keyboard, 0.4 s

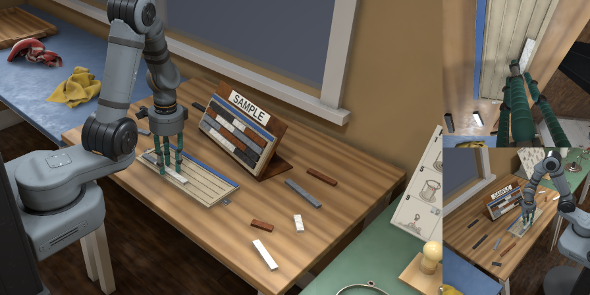R -147 842 1120, 0 100 -1, 27 -1 -96, 39. Base. Camera 875, 1 57 82, 100 -1 0

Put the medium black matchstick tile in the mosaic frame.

> a1 r18 w4
